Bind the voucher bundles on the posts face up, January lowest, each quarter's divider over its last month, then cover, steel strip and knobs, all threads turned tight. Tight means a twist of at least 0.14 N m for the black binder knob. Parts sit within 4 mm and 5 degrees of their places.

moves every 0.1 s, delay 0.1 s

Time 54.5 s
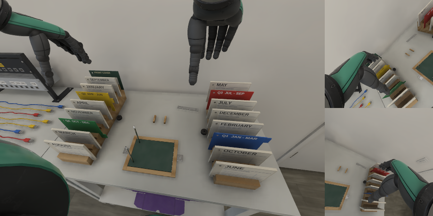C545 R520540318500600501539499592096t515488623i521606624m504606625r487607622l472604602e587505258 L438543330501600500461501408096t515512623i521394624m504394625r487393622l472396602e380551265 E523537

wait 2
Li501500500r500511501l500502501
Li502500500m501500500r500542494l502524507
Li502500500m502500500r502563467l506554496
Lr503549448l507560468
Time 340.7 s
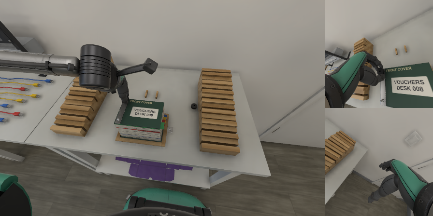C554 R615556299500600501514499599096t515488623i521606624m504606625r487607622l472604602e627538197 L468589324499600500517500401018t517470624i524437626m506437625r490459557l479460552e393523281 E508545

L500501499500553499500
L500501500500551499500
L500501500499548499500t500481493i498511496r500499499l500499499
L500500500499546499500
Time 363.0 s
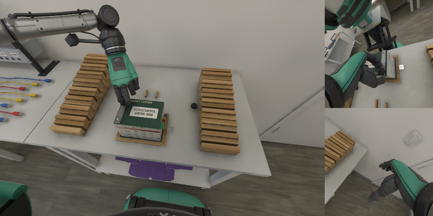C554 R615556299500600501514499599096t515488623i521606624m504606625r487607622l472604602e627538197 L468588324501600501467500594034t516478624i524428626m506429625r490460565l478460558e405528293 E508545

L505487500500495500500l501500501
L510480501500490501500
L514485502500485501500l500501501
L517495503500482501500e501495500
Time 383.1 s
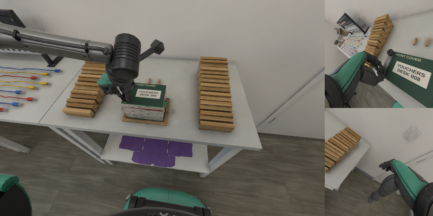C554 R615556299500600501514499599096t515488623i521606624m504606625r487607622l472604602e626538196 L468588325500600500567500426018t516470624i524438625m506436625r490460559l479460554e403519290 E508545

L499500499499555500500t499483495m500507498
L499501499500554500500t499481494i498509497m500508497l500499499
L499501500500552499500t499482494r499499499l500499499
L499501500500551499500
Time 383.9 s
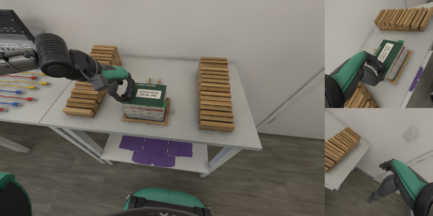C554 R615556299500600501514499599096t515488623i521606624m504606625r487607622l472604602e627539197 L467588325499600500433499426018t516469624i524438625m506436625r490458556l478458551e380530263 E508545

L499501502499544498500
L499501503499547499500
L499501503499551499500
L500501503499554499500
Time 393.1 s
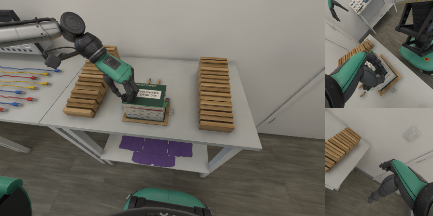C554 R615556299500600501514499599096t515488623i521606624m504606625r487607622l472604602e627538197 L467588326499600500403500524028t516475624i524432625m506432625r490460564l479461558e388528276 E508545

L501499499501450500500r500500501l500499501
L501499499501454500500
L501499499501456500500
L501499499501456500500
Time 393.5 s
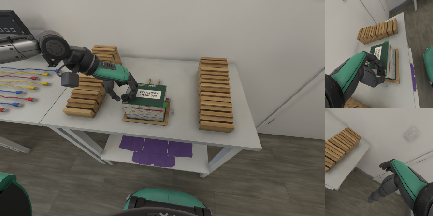C554 R615556299500600501514499599096t515488623i521606624m504606625r487607622l472604602e627538197 L467588326499600500411499454028t515475624i524432625m506432625r490460566l478461559e381530264 E508545

L500500499501454500500e502504502
L500500500501451500500
L501499500501447500500
L501498501501446501500
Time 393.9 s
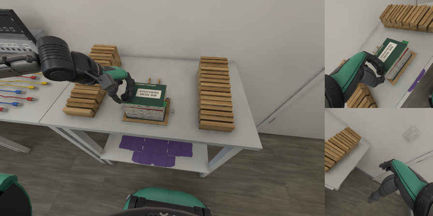C554 R615556299500600501514499599096t515488623i521606624m504606625r487607622l472604602e627538197 L467588325500600499458499409028t515475624i524432625m506432625r490460566l478461560e381530264 E508545

L501499501500445501500t500497500i500502500m500503500
L500499501500445501500t500495500i500505500m500505500
L500500501500445501500m500505500e544490545
L500500500500446502500t500496500i500505500m500501499e548491540
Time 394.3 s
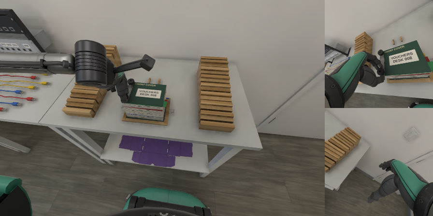C554 R615556299500600501514499599096t515488623i521606624m504606625r487607622l472604602e627538196 L468587325501600500534499406024t515473624i524434625m506434626r490460566l478461560e393525282 E508545

L501499500500449502500t501499500i500501500m500502499e544484531
L501499499500467502500t502492498i499503499m500505498r500500499l501500499
Lt503484495i498507497m499509497r500500497l501500497e514493507
Lt502484495m499510497
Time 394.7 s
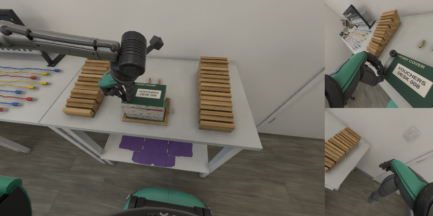C554 R615556299500600501514499599096t515488623i521606624m504606625r487607622l472604602e626538196 L468588325500600501584500446020t515471624i524437626m507435626r490460566l479461559e409521294 E508545

L499499499499500500500t502483495i498508498m499511496r500500497l500500497
Lt501483494i499509497r500500497
L500499499500503500500r500500497l500500498
L499500499500521500500t500482494r500500497l501499498
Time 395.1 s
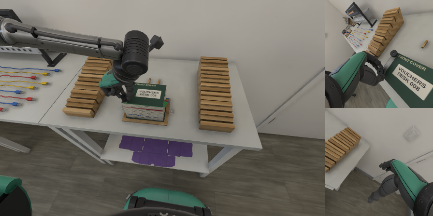C554 R615556299500600501514499599096t515488623i521606624m504606625r487607622l472604602e627538196 L468588325500600500585500448018t516469624i524437625m506436625r491460561l479461556e410520294 E508545

L499500499499541500500e469498479
L499499498499552500500t499489497i499504499m500507497r500499497l500499498
L498500498499554499500t499486496i499505499m500508497l500500498
L499500499499555499500t498484495i498507498m500509496r499499498l500500498e454515454
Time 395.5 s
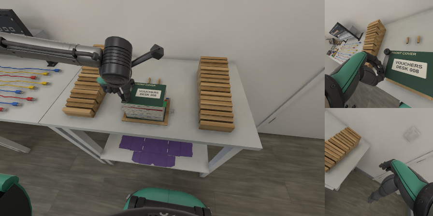C554 R615556299500600501514499599096t515488623i521606624m504606625r487607622l472604602e626538196 L468588325500600500552500414018t516469624i524438625m506436625r491460558l479459553e399520287 E508545

L499500499500555499500t499482494i498509497m500510496r499499499l500499499
L499500499500553499500r499498499
L499501500500551499500t498483494l500499499
L499500500500549499500
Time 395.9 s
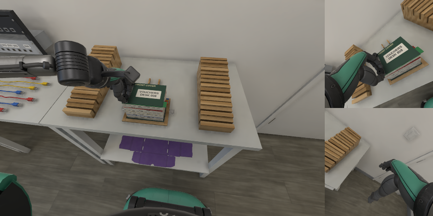C554 R615556299500600501514499599096t515488623i521606624m504606625r487607622l472604602e627538197 L468588325500600499477499403018t516469624i524438625m506436625r490458556l478459551e383527269 E508545

L498500501500547499500
L499501501500545499500
L499500502500545499500
L499500502499546499500
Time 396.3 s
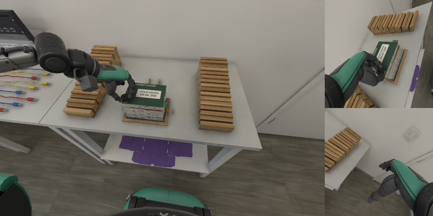C554 R615556299500600501514499599096t515488623i521606624m504606625r487607622l472604602e626538197 L467588325499600500421499438018t515470624i524438625m506436625r490458556l478458551e380531263 E508545

L499501502499549499500t499482494i499506498r500499500
L500500503499553499500
L500500503499555499500e525494538
L501500503499555499500
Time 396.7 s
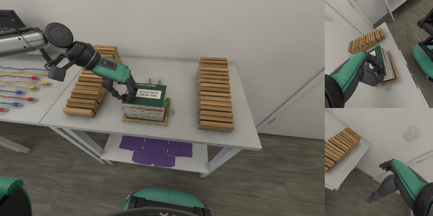C554 R615556299500600501514499599096t515488623i521606624m504606625r487607622l472604602e627538197 L467588325499600500400499503018t515470624i524438625m506436625r490457556l478458551e385530272 E508545

L501500503499554500500
L502500503499554500500e537499538
L502499502499555500500
L502499502499555500500e540492530
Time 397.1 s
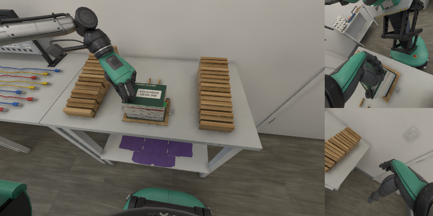C554 R615556299500600501514499599096t515488623i521606624m504606625r487607622l472604602e627538197 L467588326500600500431500572018t515470624i524437625m506436625r490457556l478458551e397528287 E508545

L503499502499555500500
L503499501500555500500t498487496i499506498m500507497e535492520
L502499500499555500500t499496499i500503499m500503499
L502499500499554500500t500501500i500501500m500499500e526493512
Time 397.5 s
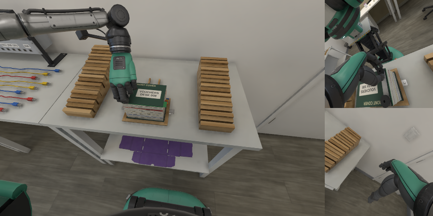C554 R615556299500600501514499599096t515488623i521606624m504606625r487607622l472604602e627538197 L468588326500600500502500600018t516469624i524437625m506436625r490457556l478458551e412526297 E508545

L502499500499554500500t500502500i500499500e522483507
L502499500500548501500t499502500i499499500m500499500
L501499500500512501500t500503500i499499500m500498500e506493501
L500500500500472500500t500502500
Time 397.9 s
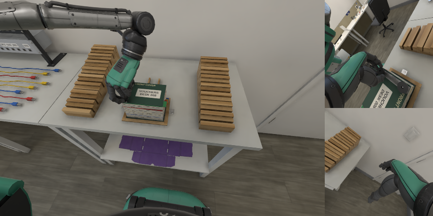C554 R615556299500600501514499599096t515488623i521606624m504606625r487607622l472604602e626538197 L468588325501600500569499572023t516471624i524434625m506434625r490457556l478458551e420521300 E508545

L499500501500450500500i500500499e488505496
L499500501500446500500
L499500500500446500500e475503488
L499500499501446500500
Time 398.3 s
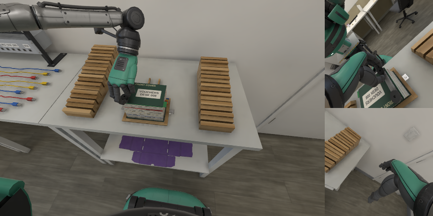C554 R615556299500600501514499599096t515488623i521606624m504606625r487607622l472604602e627538196 L468588326500600500521500598026t516473624i524433625m506433625r490457556l478458551e416523298 E508545

L500500499501446500500
L499499500501447500500
L499500499500447499500t500501500r500501502l500501501
L499500499501446499500i500500501m500499500r500500503e463502466
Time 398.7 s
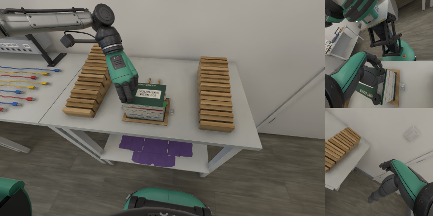C554 R615556299500600501514499599096t515488623i521606624m504606625r487607622l472604602e626538196 L468588326499600500446499584025t516473624i524433625m506433625r490457556l478458551e402525290 E508545

L499500499501446500500r500500503l500501501
L500499498501446500500i500499501r500500504l501501505
L500500498501446500500i500499500m501500500r500503504l501501504
L500499499501447500500t500501501r500503504
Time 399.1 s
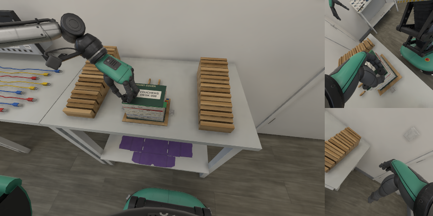C554 R615556299500600501514499599096t515488623i521606624m504606625r487607622l472604602e627538197 L467589326499600500402499522027t515474624i524433626m506432625r490457560l478460553e388527276 E508545

L500500499501451500500r500502503l500500502
L501500498501454500500r500500502
L501499498501456500500r500500502l500500502
L501499499501456500500l500500502
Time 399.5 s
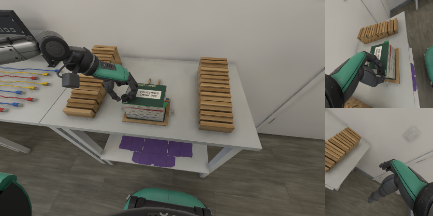C554 R615556299500600501514499599096t515488623i521606624m504606625r487607622l472604602e627538197 L467589326499600500412499453028t515475625i524432625m507432625r490460564l478460557e381530264 E508545

L500499500500454500500r500500501e503503504
L500500500500451500500
L500500501501449500500
L501499501501447501500
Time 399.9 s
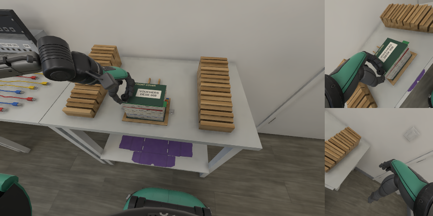C554 R615556299500600501514499599096t515488623i521606624m504606625r487607622l472604602e627538197 L467588325500600499459499409028t515475625i524432625m507432625r490460566l478460559e381530265 E508545

L501499501501446501500t500496500i500503500m500503500l501501501
L501499501500445501500t500494500i500505500m500505500e541484549
L500500501500445502500t500494500i500505500m500505500
L500500500500446502500t500495500i500505500m500501500e548490540
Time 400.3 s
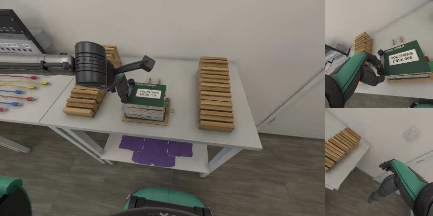C554 R615556299500600501514499599096t515488623i521606624m504606625r487607622l472604602e627538197 L468588325502600500534499406023t515472625i524434625m507434626r490460566l479461560e393525282 E508545

L501500500500449502500t500498499i500501500m500502499e544485531
L500499500500467502500t502491497i499504499m499506498r500500499l500500499e529484517
L500499499499487501500t503484494i498508497m499510496r500500497l500500497
Lt504478493i498510496m499512495l501500497
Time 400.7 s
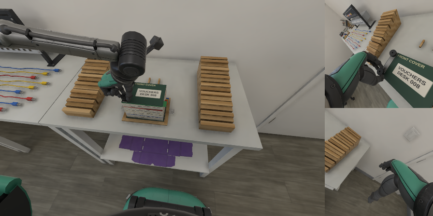C554 R615556299500600501514499599096t515488623i521606624m504606625r487607622l472604602e626538196 L468588325500600501584500446020t514470625i524437626m506435626r490460566l479461559e409520294 E508545

Lt503479493r500500497
Lm500510496r500500497l501499497
L500499500i498510497
L499499500500511500500r500500497l500500498
